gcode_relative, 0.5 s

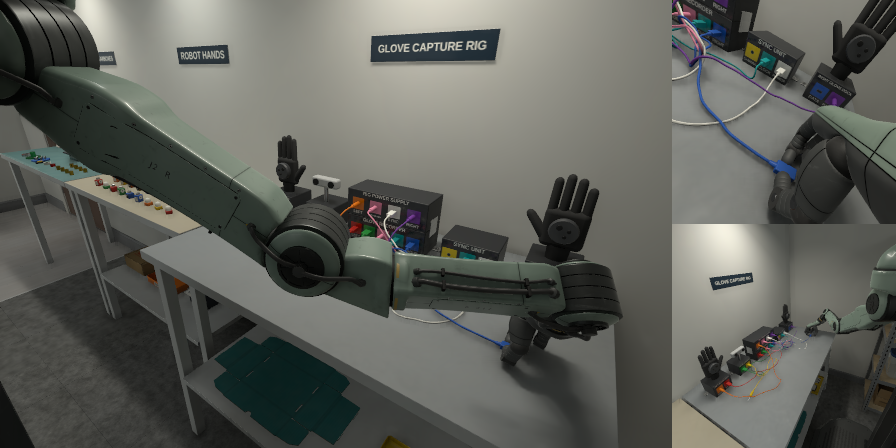R 518 -534 -2, 1 17 -98, 100 4 2, 4, tips 23 39 129, 24 69 131, 8 54 75, -14 52 67. Base. Camera -70 -559 467, 74 53 -40, 59 -81 1

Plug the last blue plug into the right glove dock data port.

G91 G1 X0.0 Y0.0 Z0.0 A0.0 B0.0 C0.0 S6.5
M100 (thumb) -1.1 -12.0 4.4
M100 (index) -1.5 11.1 5.2
M100 (middle) 0.0 0.0 -1.1
M100 (ring) 0.0 1.1 -1.1
